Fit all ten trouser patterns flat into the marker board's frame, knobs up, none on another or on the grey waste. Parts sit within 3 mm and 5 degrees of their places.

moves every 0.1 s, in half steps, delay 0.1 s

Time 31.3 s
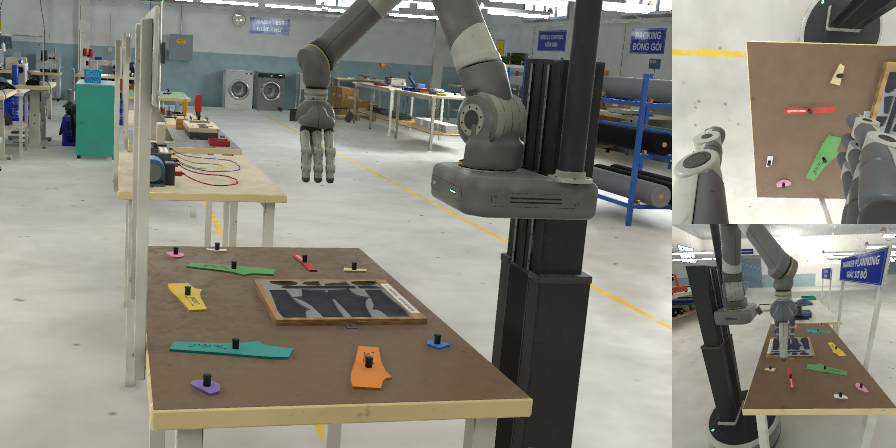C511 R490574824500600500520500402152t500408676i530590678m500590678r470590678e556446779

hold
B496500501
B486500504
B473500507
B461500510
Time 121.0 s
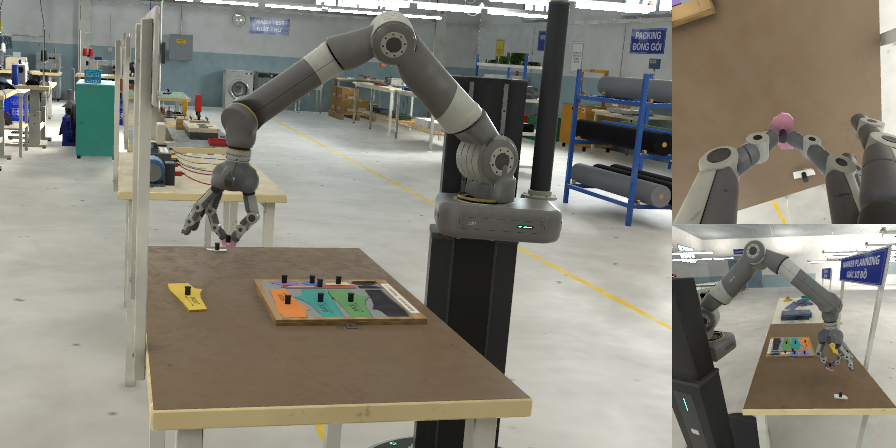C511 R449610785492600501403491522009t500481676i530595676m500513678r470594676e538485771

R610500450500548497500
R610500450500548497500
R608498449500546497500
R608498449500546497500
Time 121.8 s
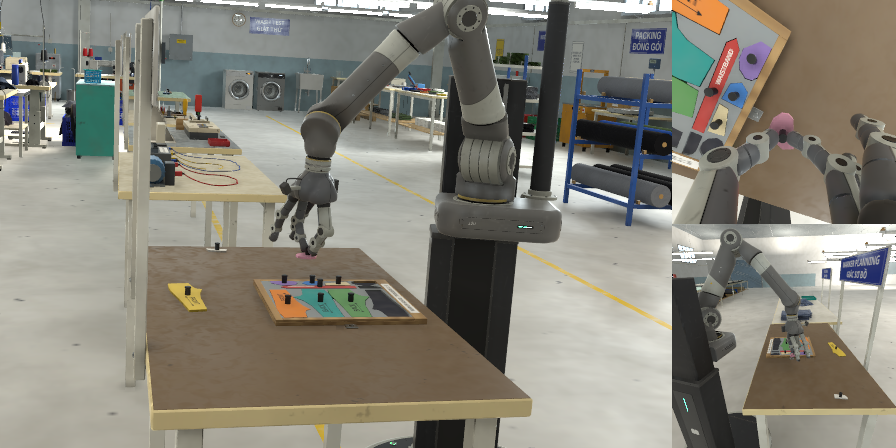C511 R497610763495600505443492582009t500481676i530595676m500513678r470594676e574472761

R594502455500542497500
R594506455501540499500
R582514462501536499500
R559524474500526497500
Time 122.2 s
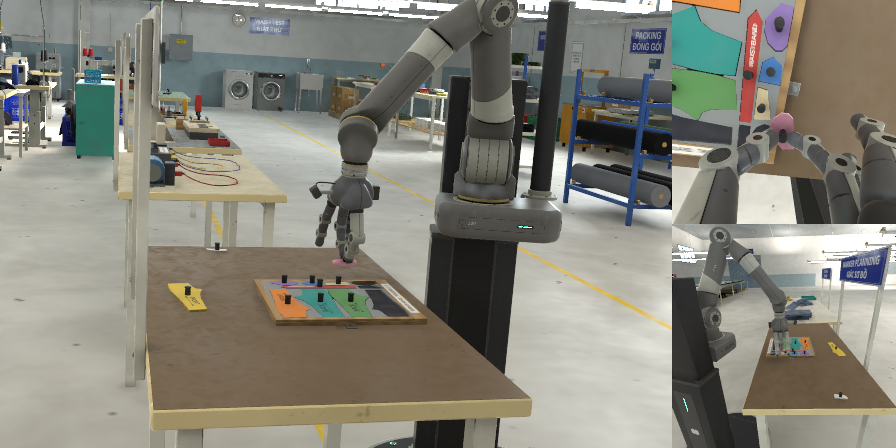C511 R518611754497600507471493595009t500481676i530595676m500513678r470594676e588470759

R532530484500514497500
R513530493501506499500
R506524497
R500514500
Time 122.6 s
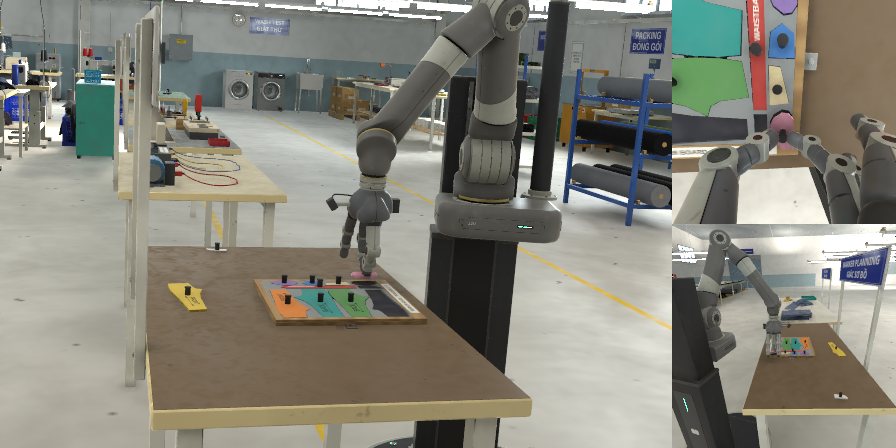C511 R525617751499600508481492598009t500481676i530595676m500513678r470594676e588472754

R500506500497500500500
R500502500
hold
hold
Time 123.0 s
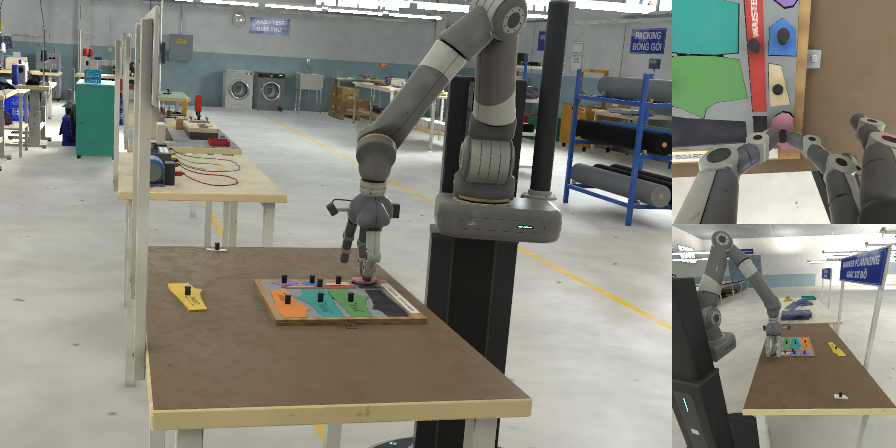C511 R525619751499600507482493598009t500481676i530595676m500513678r470594676e587473754

R499500501497506500500
R500502503496510499500t500507497i500499500m500492497
R500504503496506499500
R500506500
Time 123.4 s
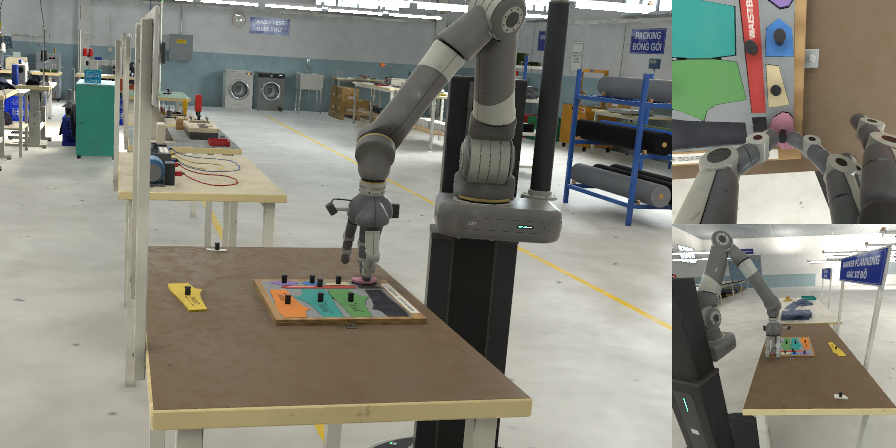C511 R525619751499600505486495599009t500481676i530594676m500513678r470594676e586472755

R500508500
R500508500
R500506500
R500504500
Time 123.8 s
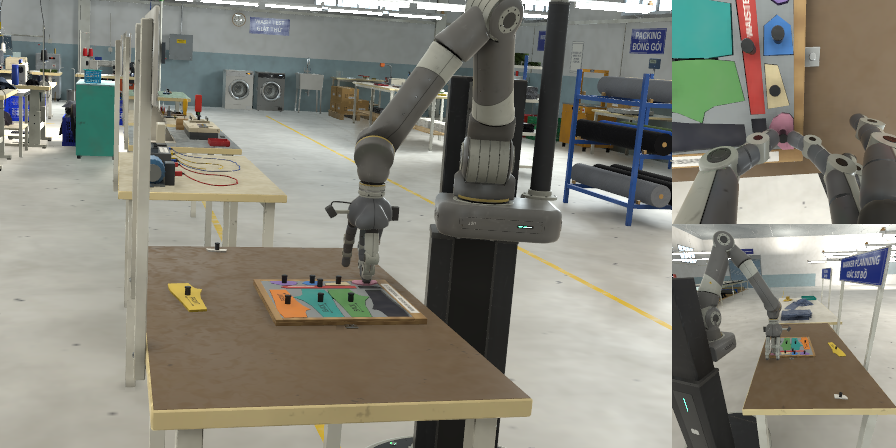C511 R525621751499600504486496599009t500482676i530594676m500514678r470594676e585473754

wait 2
Rt500505499m500493498
R500498500t500502499m500498499
Rt500499500m500501500
Rt500498500m500502500
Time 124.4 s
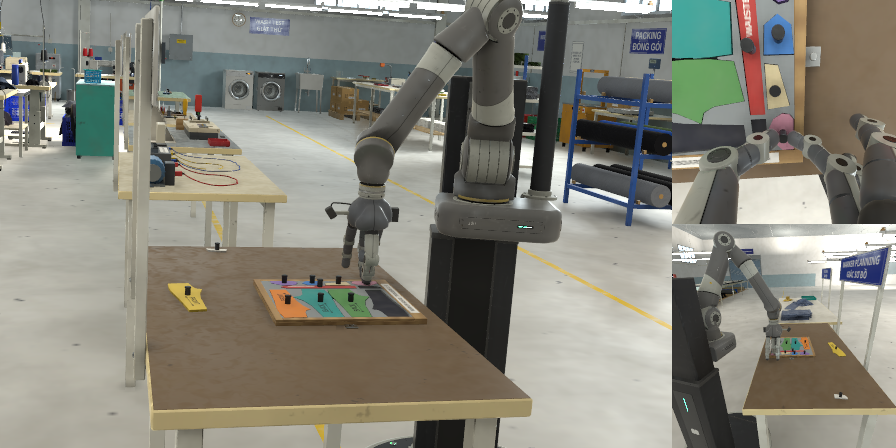C511 R525621751499600504486496599010t500481676i530594676m500515679r470594676e585473754

Rt500496500m500503500
Rt500495500m500504500
R500494500t500488500i500514493m500513500r500515492
R499484501500502500500t500491500i500520489r500517491
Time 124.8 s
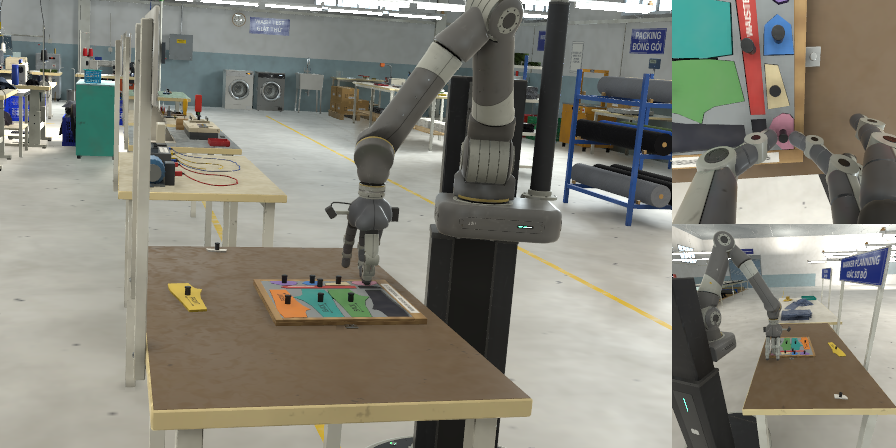C511 R525621751499600504486496599018t500477676i530594676m500519679r470595676e585473754

R494470506500504500500m500509499r500517490
R486458511500506500500t500497500i500515490r500516489
R464460529501512499500i500512491r500514490
R438472546501520499500i500510492r500511492
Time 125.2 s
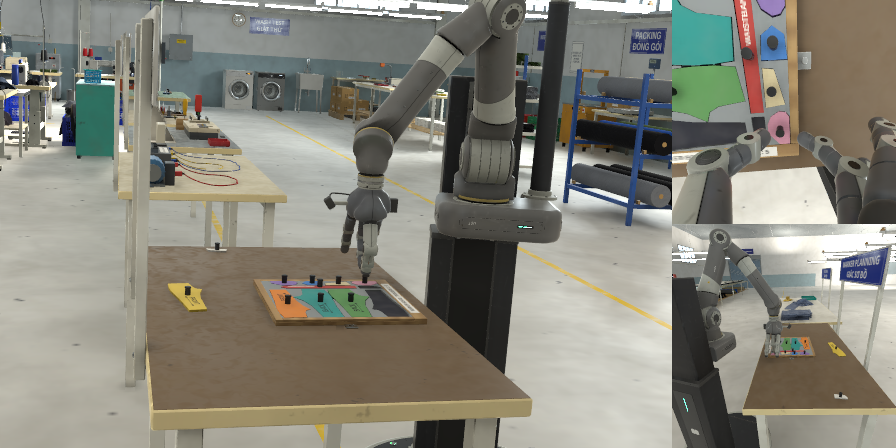C511 R522613753499600504490496599036t500469676i530616664m500529678r470616664e587470759

R413486563501528499500
R402496575501534501500i500503497r500502498
R398500579501536501500
R396500581500536500500i500501499r500502498
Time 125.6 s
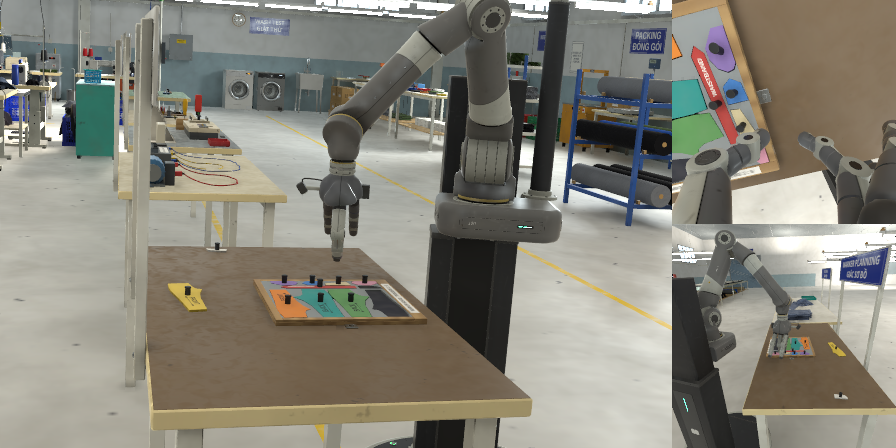C511 R500611770501600505516495599037t500469676i530624657m500529678r470622659e572476754

R395500582500536500500r500504497
R395500582501536501500
R398500579501536501500r500502498
R398500579501536501500
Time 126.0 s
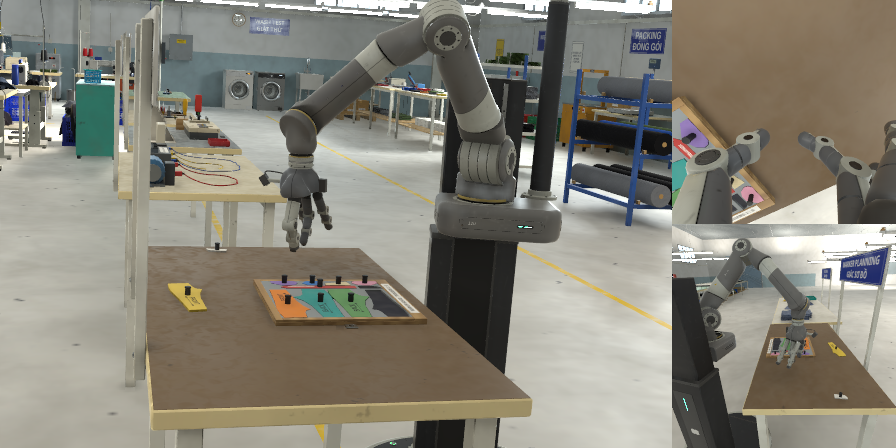C511 R480611786503600505540494591037t500469676i530625657m500529678r470624657e550487752

R395500582501536501500
R395500582501534501500
R396500581501534501500
R398502579501536501500
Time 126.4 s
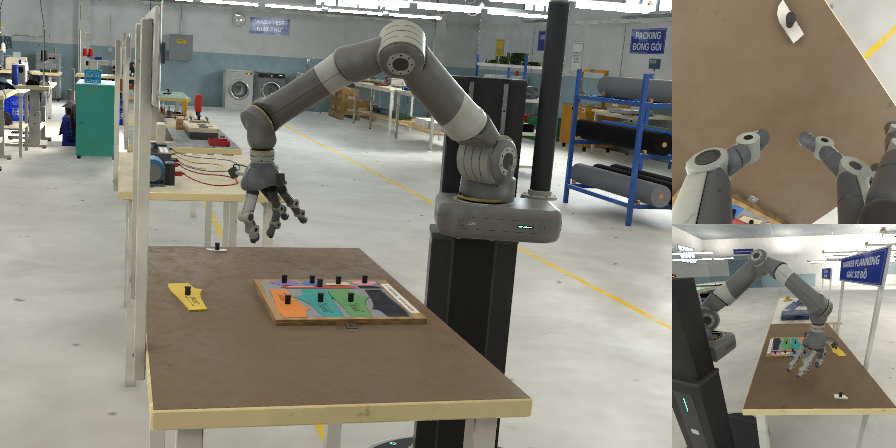C511 R457611804506600505564493577037t500469676i530625657m500529678r470625657e529502759

R403510576500534503500
R412518568500530503500
R434520550500522503500
R457520533501514504500
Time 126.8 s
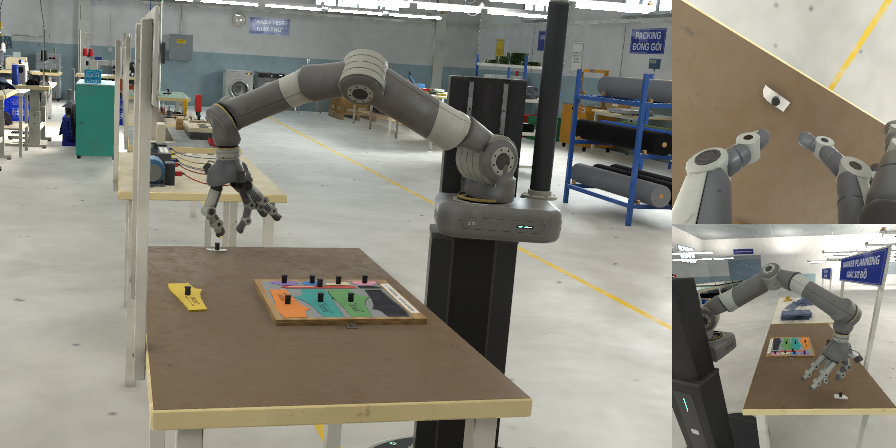C511 R436614820508600504581492559037t500469676i530625657m500529678r470625657e513518772

R478512514501508504500
R492506503
hold
hold
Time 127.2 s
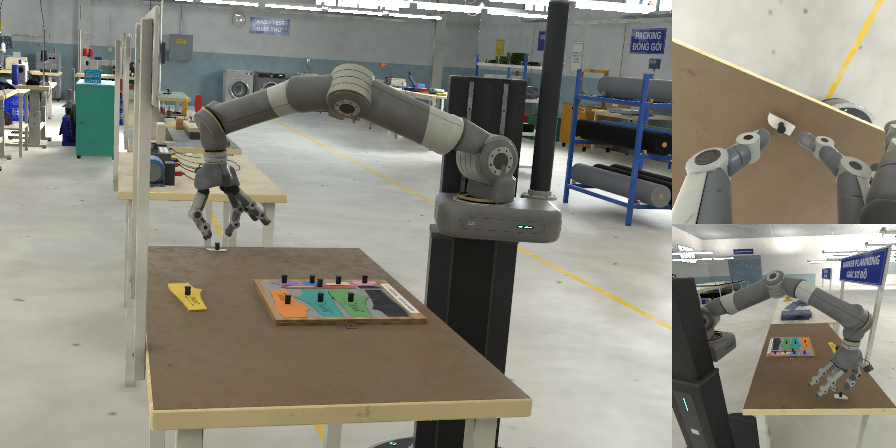C511 R432616823507600504584492554037t500469676i530625657m500529678r470625657e511521774

R501498499
hold
hold
hold
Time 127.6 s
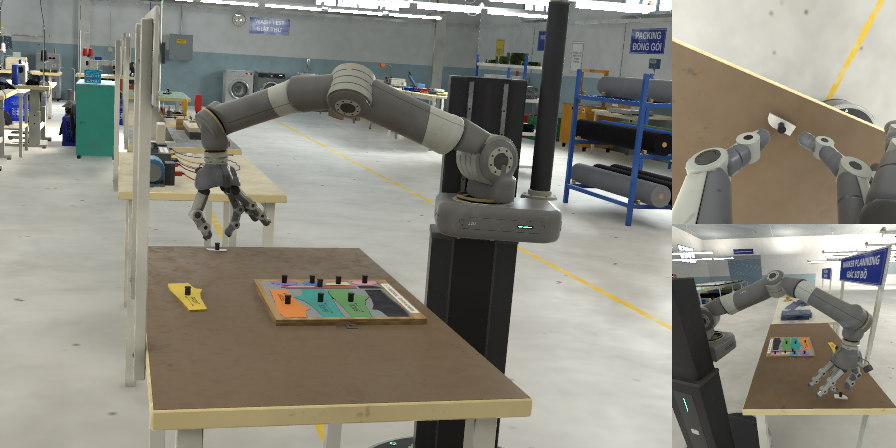C511 R432616823506600504584493554037t500469676i530625657m500529678r470625657e511520774

R499510499t500505500m500496500
R499522499
R500528500t500505500m500496500
R501524501t500505500m500496500
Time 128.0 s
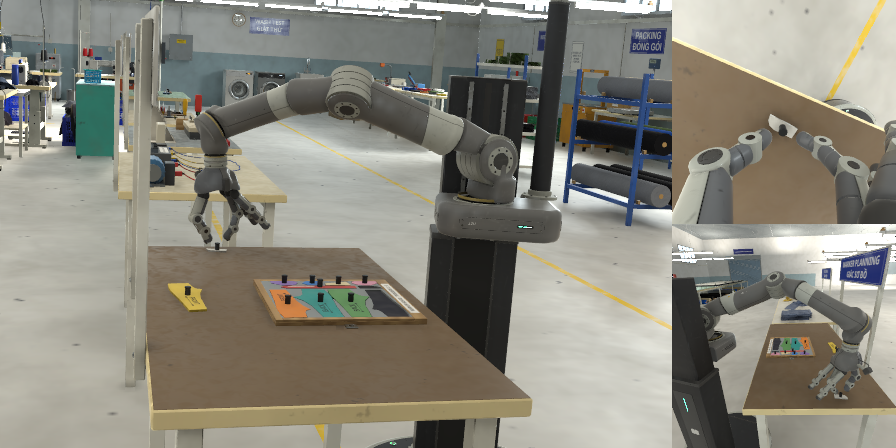C511 R432620823506600504583493555029t500473676i530625657m500526678r470625657e510522774

R503516500t500505500m500496500
R500510500t500505500m500496500
R499504499t500505500m500496500
Rt500505500m500496500
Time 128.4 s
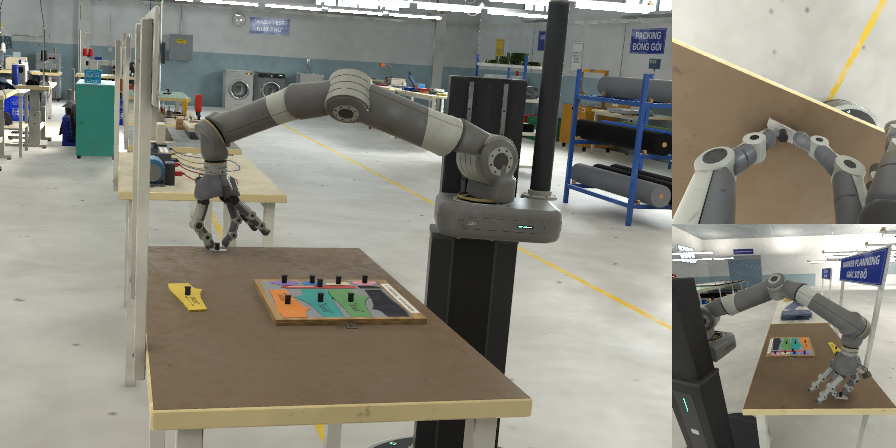C511 R432623823506600504584493554020t500478676i530625657m500521678r470625657e510524774

Rt500505500m500496500
Rt500505500m500496500
Rt500505500m500496500
Rt500505500m500496500
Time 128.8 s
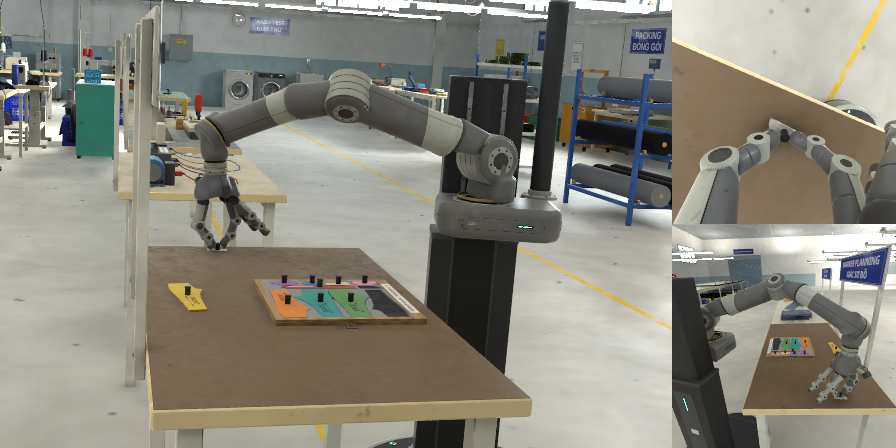C511 R432623823506600504584493555010t500484676i530625657m500518678r470625657e510524774

Rt500502499i500499501m500497499
Rt500504498i500496504m500493497r500495504
Rt500505497i500493506m500491496r500493506
R500494500t500506498i500492506m500490497r500493506
R501484501t500506498i500492506m500491497r500492506
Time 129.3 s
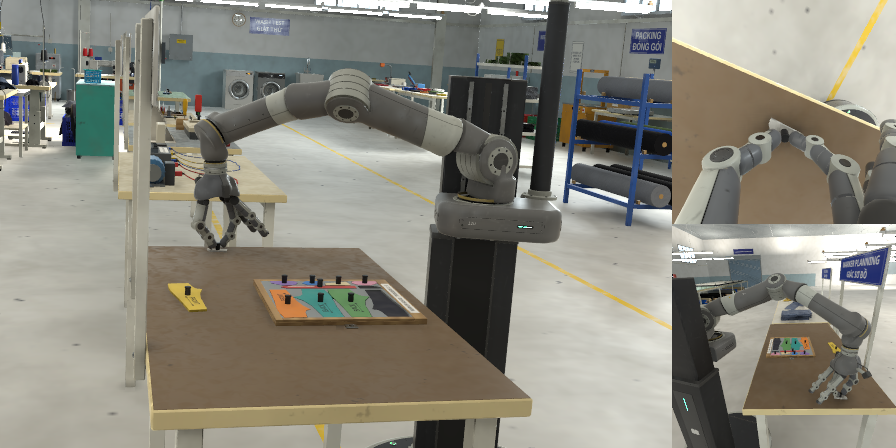C511 R432622823506600504584493555009t500484676i530618662m500517678r470619662e510523774

R503464500i500492506r500492506
R504450496500496500500i500492505r500492506
R513450487500486500500i500492505r500492505
R528460477500472500500i500492505r500492505
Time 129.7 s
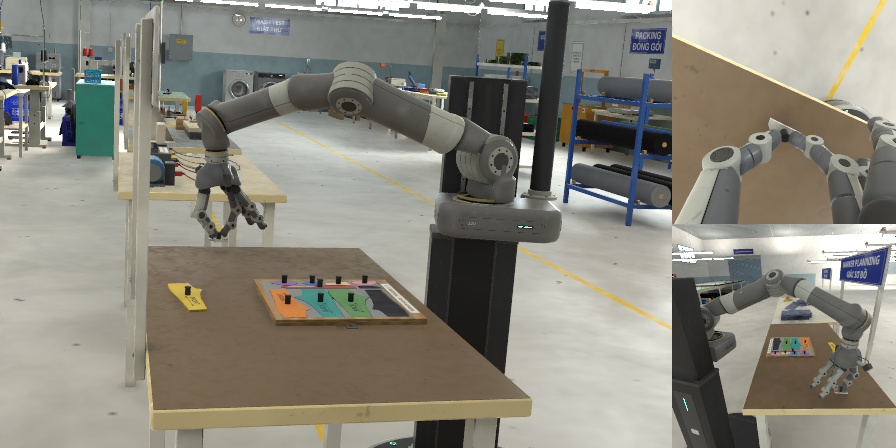C511 R433613822505600504581493559009t500484676i530609668m500516678r470610669e513517773

R549476458501452499500i500492505r500492505
R567490443501436499500i500492505r500492505
R578498434500426497500i500491504
R583498432500422497500
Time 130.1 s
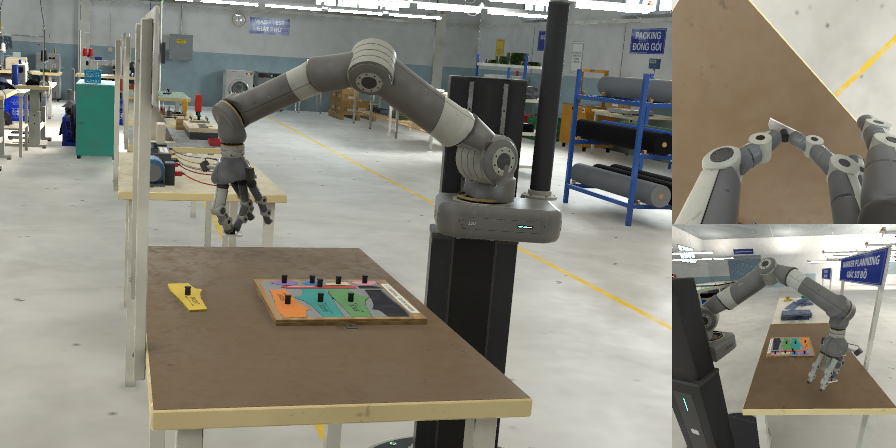C511 R449610809502600507539493592009t500484676i530598675m500516678r470600675e526502764

R581498431501422499500i500495502r500499500
R583500430501420499500
R584500431500420497500
R583498432499422499500r500497501
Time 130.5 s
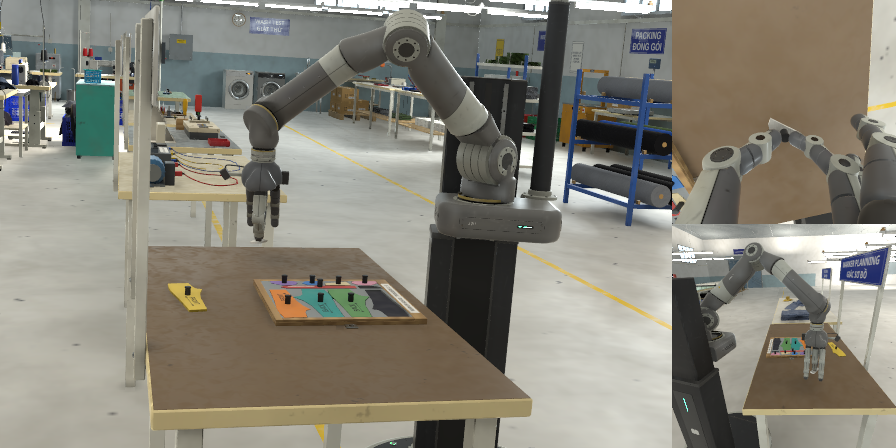C511 R465610795498600507485493599009t500484676i530595676m500516678r470599675e543486762

R583498432499422499500
R581500431501422499500
R580500432501422499500r500497501
R581500431500420497500
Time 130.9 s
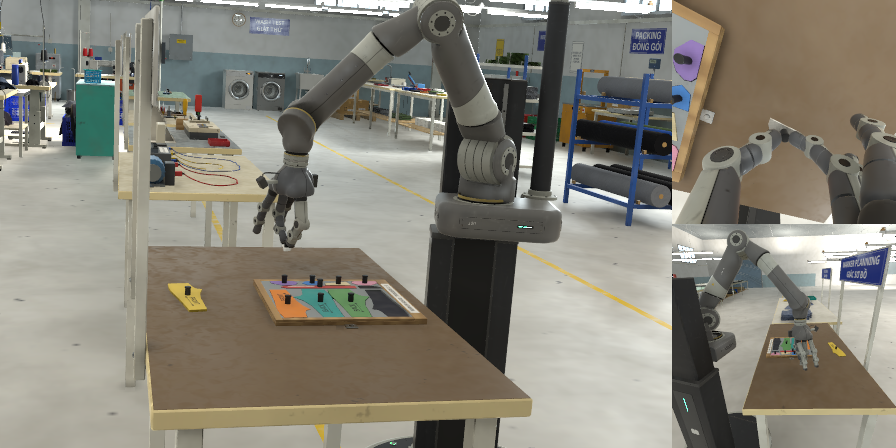C511 R483610780494600505431492572009t500484676i530595676m500516678r470596676e559474767

R583500432500420497500
R583500432500422497500
R583500432499422499500
R581500434499422499500
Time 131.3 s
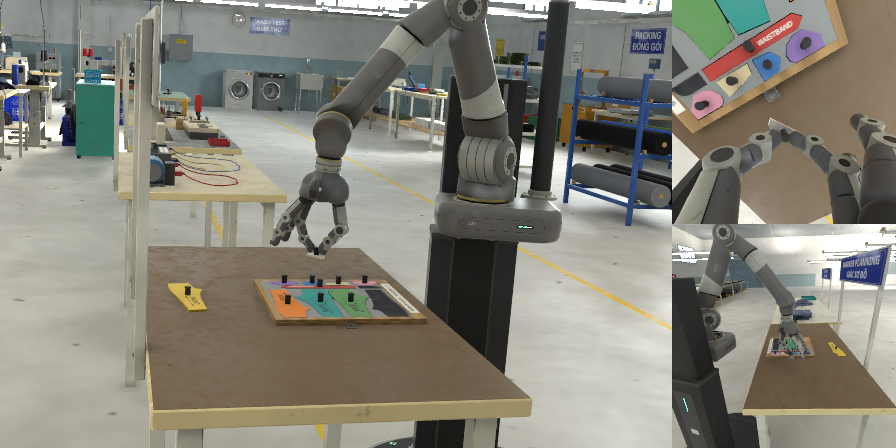C511 R501610764492600501402492518009t500484676i530595676m500516678r470594676e571467775

R581500434501422499500
R580500432501422499500
R576502434499426499500
R570508443499434499500
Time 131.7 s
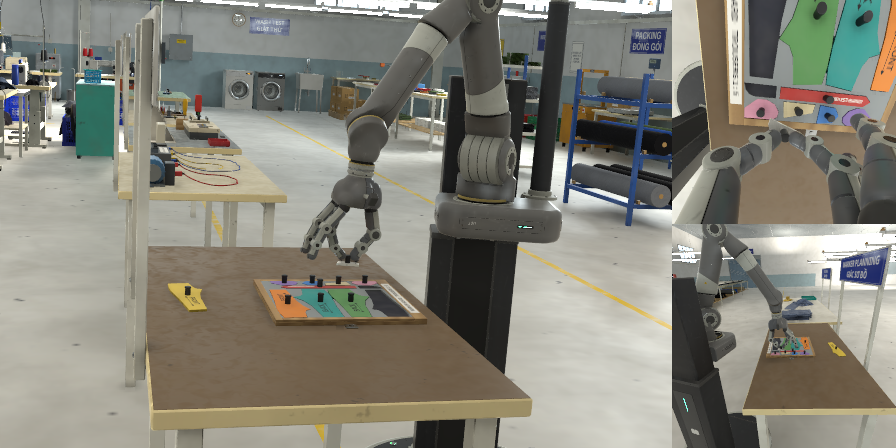C511 R519610749493600497409492459009t500484676i530595676m500516678r470594676e579464779

R552518458500450497500
R532528473500468497500
R514532486499484499500
R504528496
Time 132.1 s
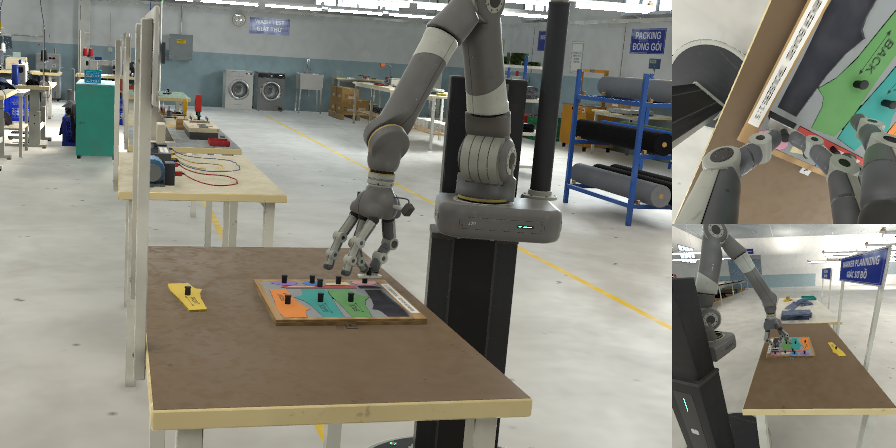C511 R527616742494600496425493435009t500484676i530595676m500516678r470594676e578465776

R501516501
R501508501
hold
hold
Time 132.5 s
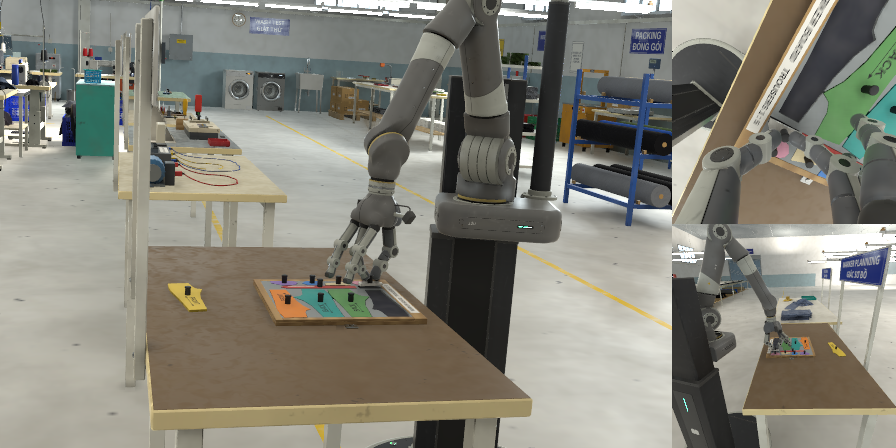C511 R528618742494600495424493435009t500484676i530595676m500516678r470594676e577466774

R499500499
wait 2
R500502503500502500500
R500502503500504500500
R500504500500504500500
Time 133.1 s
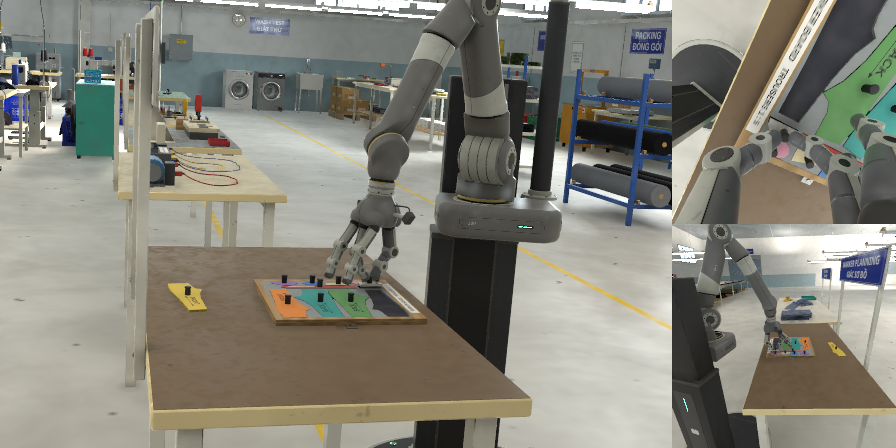C511 R527619743494600495423493436009t500484676i530595676m500516678r470594676e576466774

R500506500
R500510500
R500510500
R500506500
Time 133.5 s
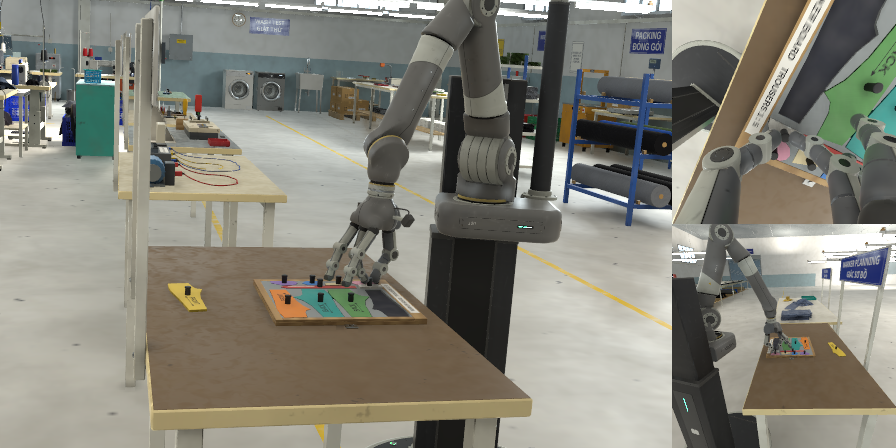C511 R527620742494600496423493437009t500484676i530595676m500516678r470594676e575467772

R500502500
hold
hold
Rt500503499m500495498
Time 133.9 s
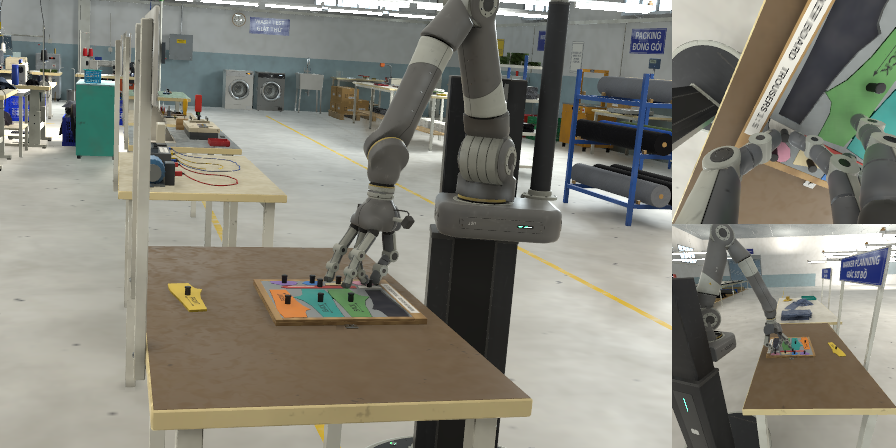C511 R527621743494600496423493437009t500484676i530595676m500516678r470594676e575467772

Rt500501500m500500501
R500498500t500498500m500502500
Rt500497500m500503500
R500500500t500496499m500504499
R500500500t500491500i500509496m500508500r500509496
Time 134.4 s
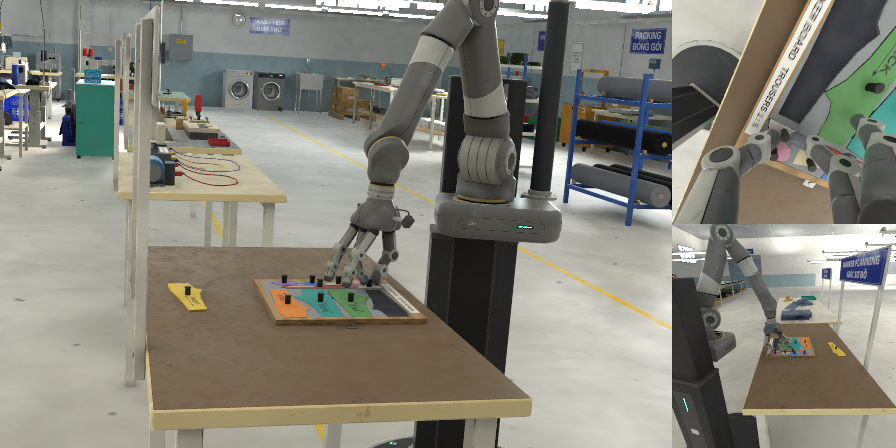C511 R527620743494600495423493437013t500482676i530595676m500519678r470594676e575467772

R500494500t500487500i500519490m500510500r500519490
R500486500i500520489r500520489
R493470499500502500500i500517488m500504500r500517489
R480458495500504500500i500512491r500513490
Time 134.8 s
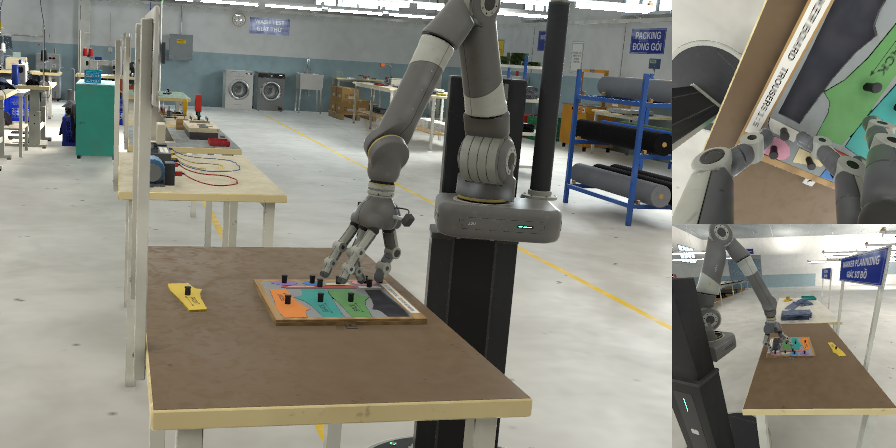C511 R527618743494600495423493437034t500471676i530613666m500528678r470612667e577466775

R456462485500510500500i500509493r500509492
R429474475501516499500i500506495r500506494
R401488467501520499500r500504497
R384496462500524500500i500502498
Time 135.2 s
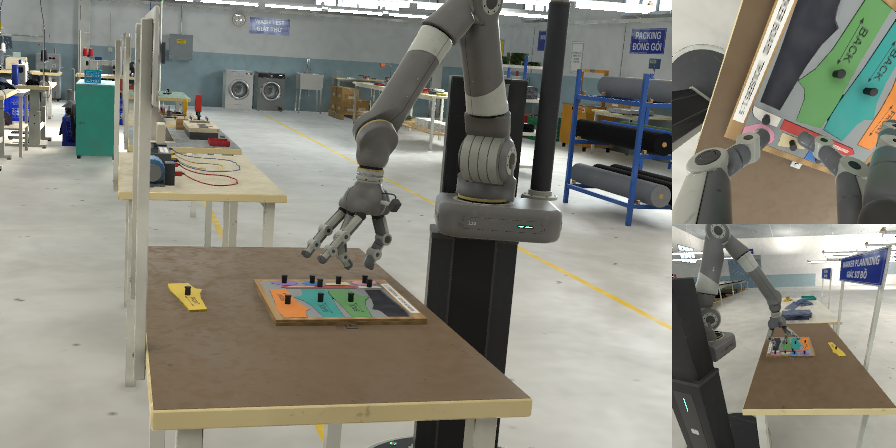C511 R515611738494600496417493444036t500469676i530623659m500529678r470623658e573468771

R376500461500526500500i500503497
R376500461500526500500
R376500461499528501500
R376500461499528504500
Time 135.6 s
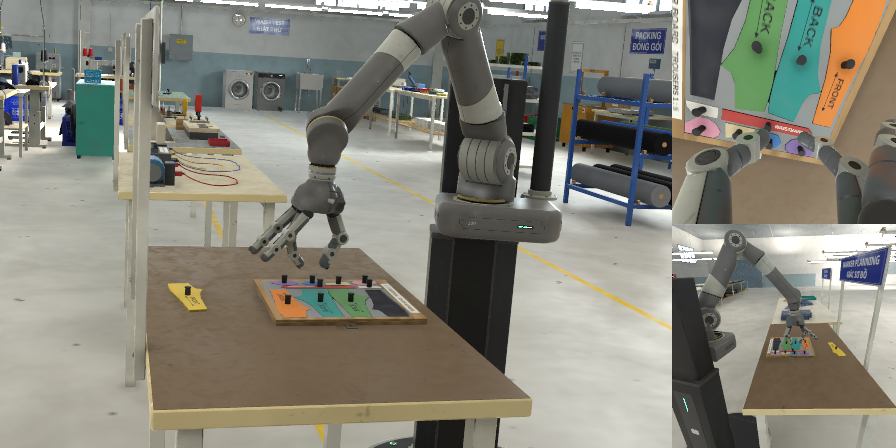C511 R487611730495600498408494462036t500469676i530622659m500529678r470625657e559479758

R376500461500526503500
R378500459499526501500
R381502462497526503500
R385502463497524503500
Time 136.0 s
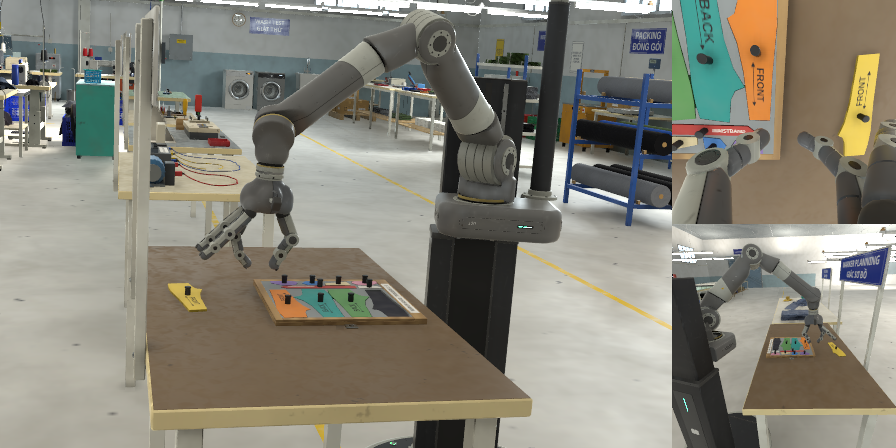C511 R460611721494600500402494483036t500469676i530622659m500529678r470625657e543495748

R395506465497522503500
R403514470499522504500
R419518474500518503500
R439520480499512501500
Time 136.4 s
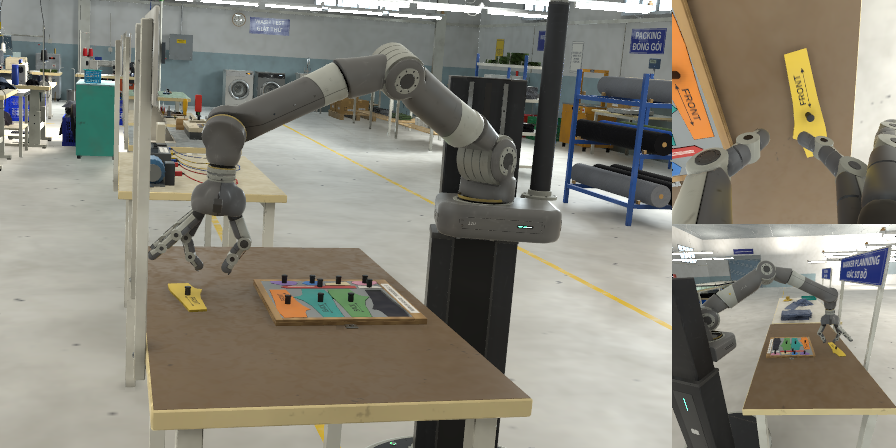C511 R438613714494600501400494500036t500469676i530622659m500529678r470625657e529516745

R460518486497508503500
R482510496
R496504499
hold
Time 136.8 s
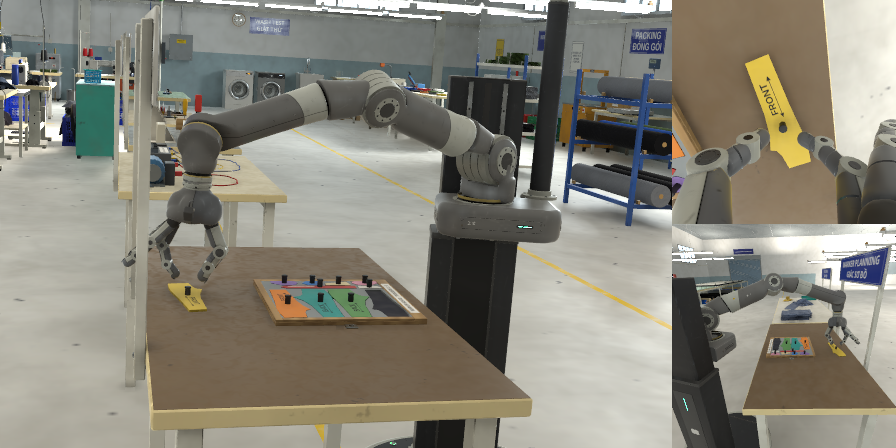C511 R430616711493600501400493505036t500469676i530622659m500529678r470625657e525523745

hold
hold
hold
R500510500t500505500i500503497m500495500
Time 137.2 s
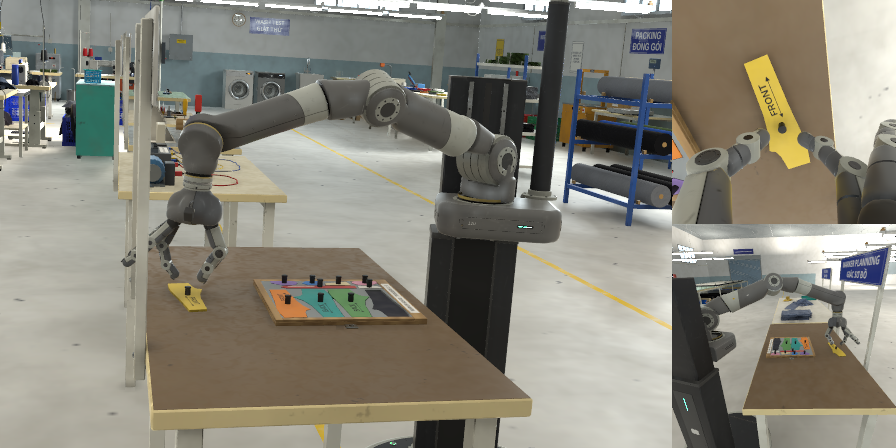C511 R430616711493600500400493505036t500469676i530622659m500529678r470625657e525523745

R500522500
R499528501t500505500m500495500
R499524501t500505500i500503497m500495500
R500516500t500505500m500495500
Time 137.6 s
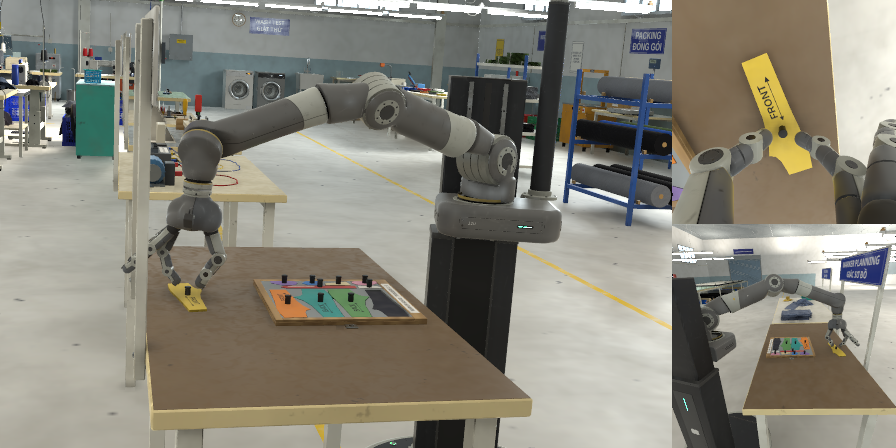C511 R430621711493600500400493505027t500473676i530621660m500524678r470625657e524525745

R500510500t500505500m500495500
Rt500505500m500495500
Rt500505500m500495500
Rt500505500m500495500
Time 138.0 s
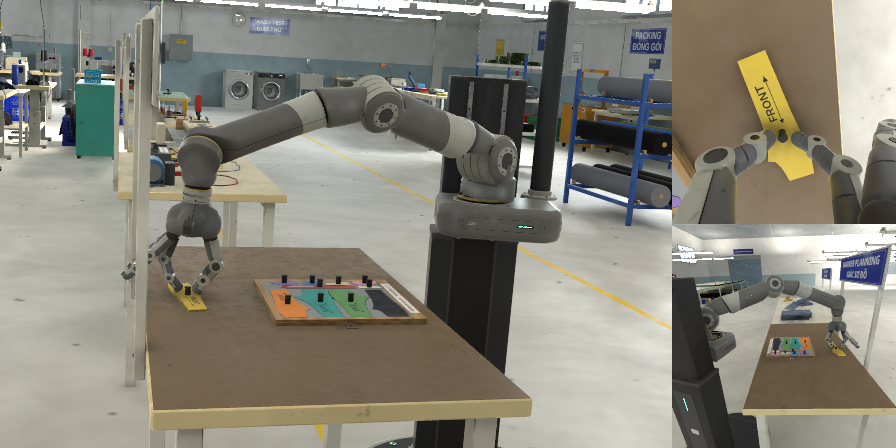C511 R430623711493600500400493505016t500479676i530621660m500518678r470625657e524526745

Rt500505500m500495500
Rt500501500m500498500
Rt500503499i500503497m500495498r500499501
Rt500505497i500499501m500491496r500495504
Rt500506497i500495504r500493506
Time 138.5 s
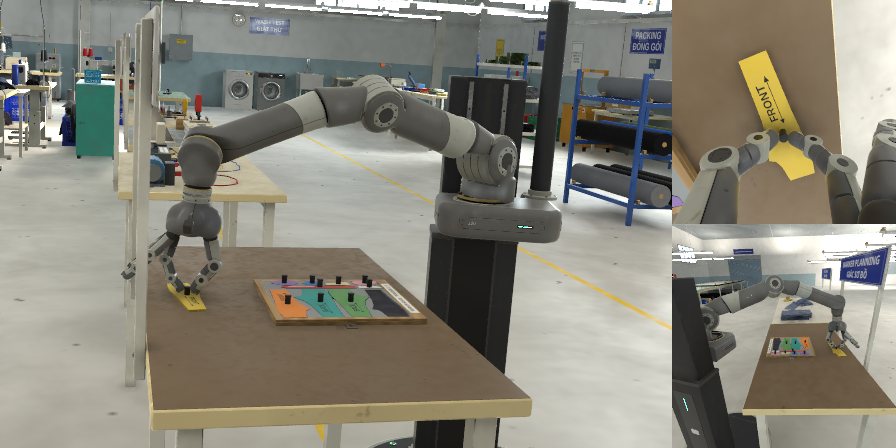C511 R430623711493600500400493505010t500482676i530620661m500515678r470624658e524526745

Rt500507497i500492506m500490496r500493506
R501494499i500492506m500491497r500492506
R501484499t500506498i500492506r500492506
R501464501i500492505r500492506
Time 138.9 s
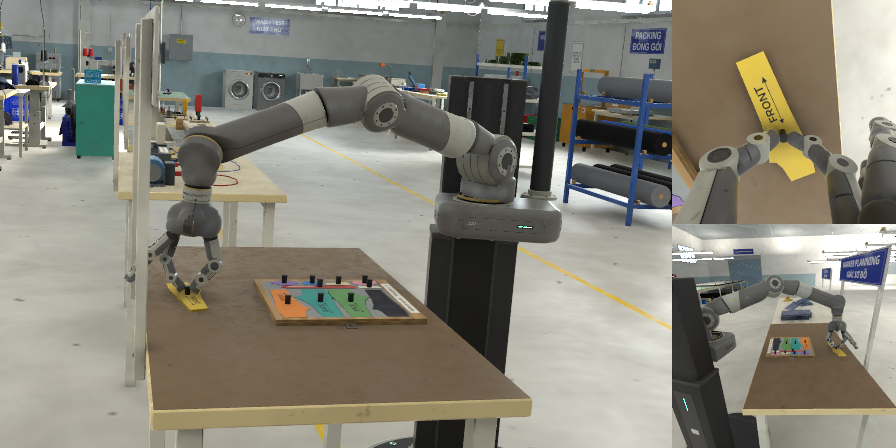C511 R430620711493600500400493505009t500482676i530611668m500515678r470613667e524525745

R504448501500498500500i500495503r500492505
R517448500500486500500r500492505
R534460500501472499500i500496502
R559474499501452499500i500495503r500494503
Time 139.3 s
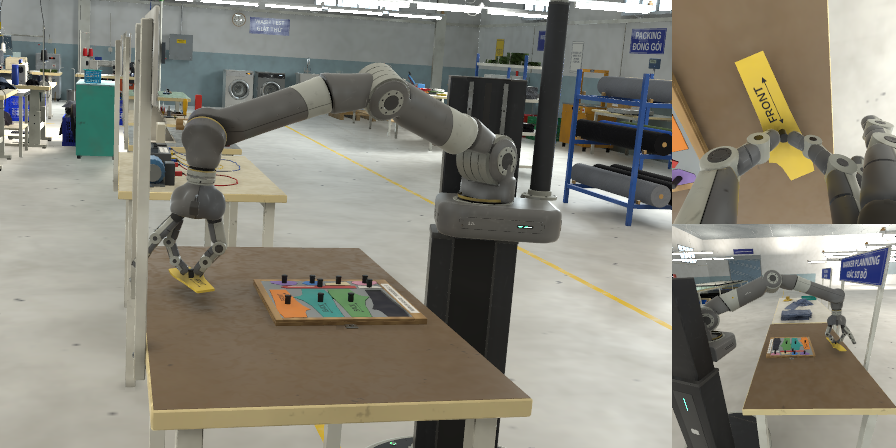C511 R434611711493600499400493494009t500482676i530606671m500515678r470605672e528516746

R581488500500434500500
R592496500500426500500i500495502m500490496r500495502
R596498499501422499500i500497501r500495502
R599500499501420499500i500498501r500495502
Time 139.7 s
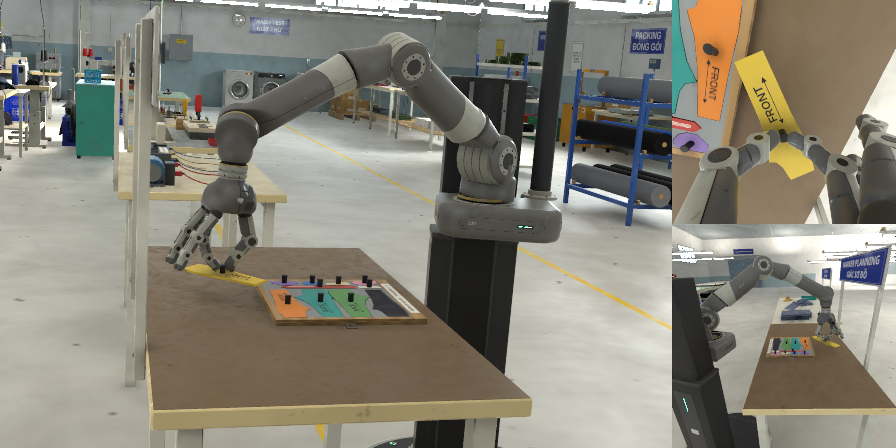C511 R453610711494600496419492442009t500482676i530599674m500515678r470599674e539498750

R600500500501418499500i500496502r500496502
R598498500501420499500
R596498499501420499500
R596500499501420499500
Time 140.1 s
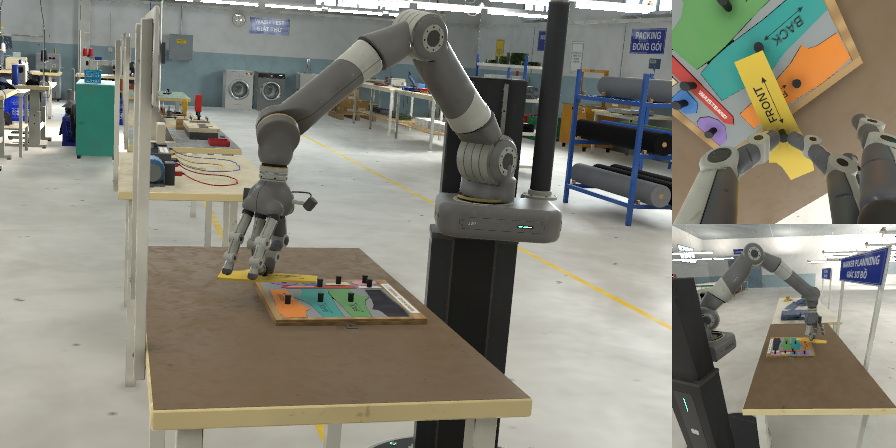C511 R476610711497600493469492405009t500482676i530596676m500514678r470595676e547485758

R598500500501420499500
R596498499501420499500
R596498499501420499500
R598500500501420499500
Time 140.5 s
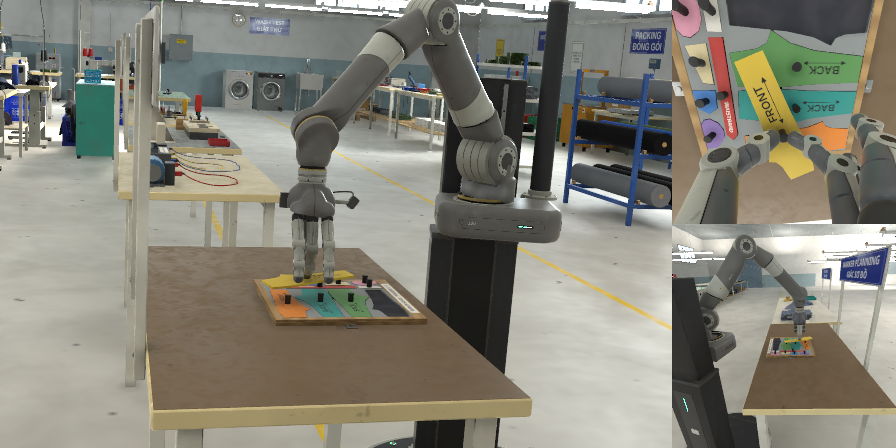C511 R498610711501600493532493405009t500482676i530596676m500514678r470595676e554477765

R596500499501420499500
R596500499501420499500
R596500499500420497500
R592502497500424497500
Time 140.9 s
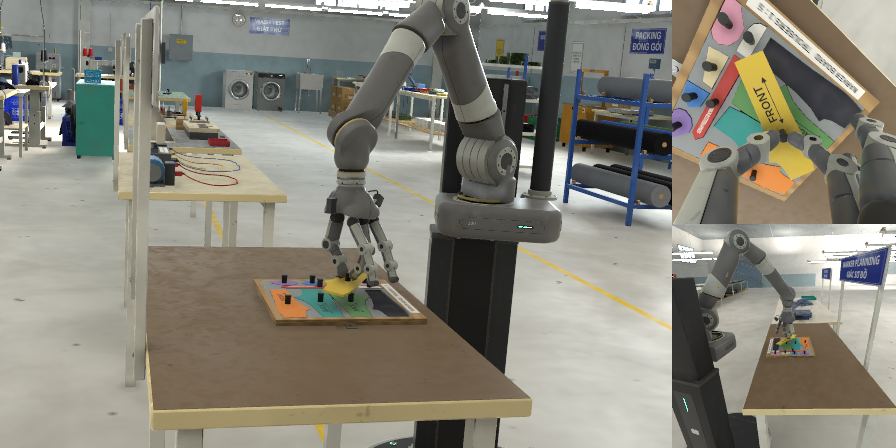C511 R519610710505600495581493442009t500482676i530596676m500514678r470595676e560473770

R583506498501432499500
R562516499501450499500
R540526499501468499500
R518528498501484499500
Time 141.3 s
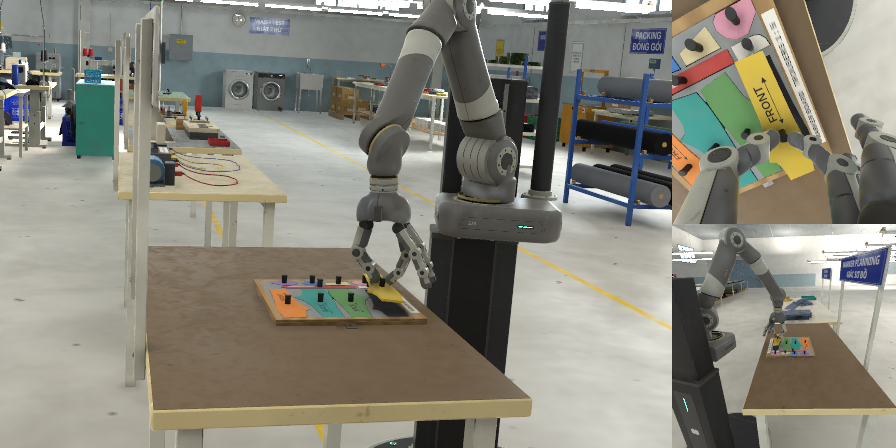C511 R534613710506600499598494479009t500482676i530596676m500514678r470595676e562472770

R508526500
R501518501499500499500
R499510501
hold
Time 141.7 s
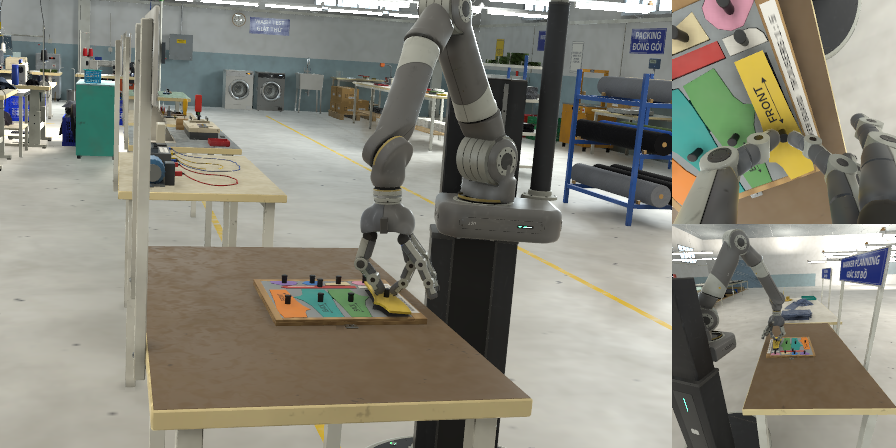C511 R534618710507600499598493482009t500482676i530596676m500514678r470595676e560474768

hold
hold
R499502499498504493500
R496506499498506487500
R496506501498504490500
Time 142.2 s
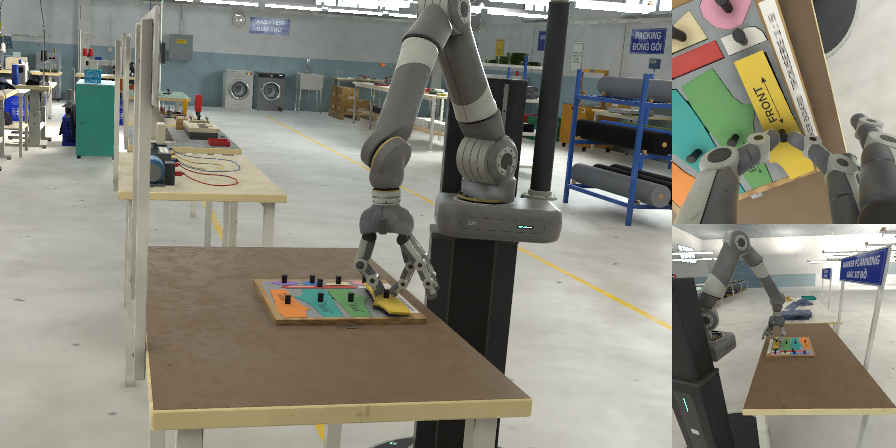C511 R534618710512599498597488479009t500482676i530596676m500514678r470595676e557475768

R499504501
R501502499
R501506499
R500508500
